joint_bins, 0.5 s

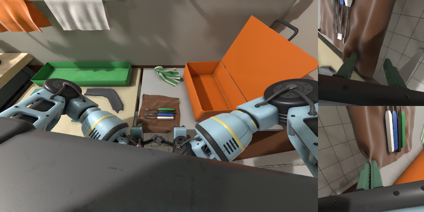R joints 108 12 -128 130 20 -90 35, 371 -43 792, 65 11 -75, 74 14 66, 3. L joints 95 26 -123 135 15 -104 41, 348 135 772, 64 12 -76, -74 -14 -65, 57. Torso joints 415. Base. Head 9 57. Camera 178 11 1309, 53 9 -84, 16 -99 0

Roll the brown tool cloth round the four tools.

128 128 128 128 128 128 128 0 130 130 130 128 130 130 126 98 128 128 128 128 128 128
